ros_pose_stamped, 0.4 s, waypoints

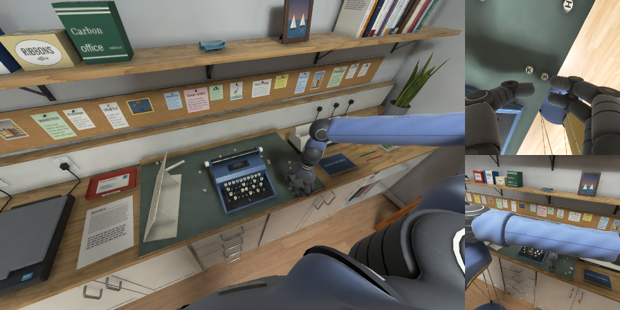R 467 -501 73, 0 0 -100, -94 -34 0, 22, tips 0 -24 159, 15 21 160, -15 20 160. Base. Head -20 45. Camera 130 -37 799, 66 -24 -71, -34 -94 0
pose: {position: {x: 0.4667, y: -0.5012, z: 0.0732}, orientation: {x: -0.819, y: 0.574, z: 0.000, w: 0.002}}
gripper: {position: 0.0219}
thumb: {thumb_x: 0.0000, thumb_y: -0.0241, thumb_z: 0.1587}
index: {index_x: 0.0152, index_y: 0.0206, index_z: 0.1599}
middle: {middle_x: -0.0152, middle_y: 0.0200, middle_z: 0.1603}
base: {forward: 0.0000, left: 0.0000, turn_left: 0.000}
head: {pan: -0.348, tilt: 0.785}

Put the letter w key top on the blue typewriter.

pose: {position: {x: 0.4625, y: -0.5005, z: 0.0687}, orientation: {x: -0.777, y: 0.629, z: 0.002, w: 0.002}}
gripper: {position: 0.0195}
thumb: {thumb_x: 0.0000, thumb_y: -0.0216, thumb_z: 0.1578}
index: {index_x: 0.0152, index_y: 0.0203, index_z: 0.1599}
middle: {middle_x: -0.0152, middle_y: 0.0202, middle_z: 0.1599}
head: {pan: -0.347, tilt: 0.784}
